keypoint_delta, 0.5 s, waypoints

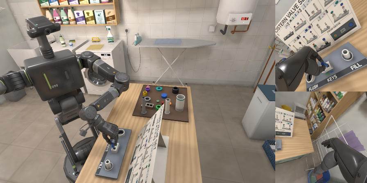R -464 335 314, 0 100 0, 59 0 -81, 96, tips 15 -12 123, 21 106 124, 4 106 125, -13 107 122, -28 104 102. L -181 714 538, 0 100 0, -98 0 20, 2, tips 15 -34 124, 16 -57 125, 7 -45 64, -10 -42 57, -22 -41 52. Base. Camera 1654, -3 57 82, 100 6 0

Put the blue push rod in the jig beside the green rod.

R500500500 L502502501505499500496499502t501493498i501507498m500500500r500500500l500500500 B500500500
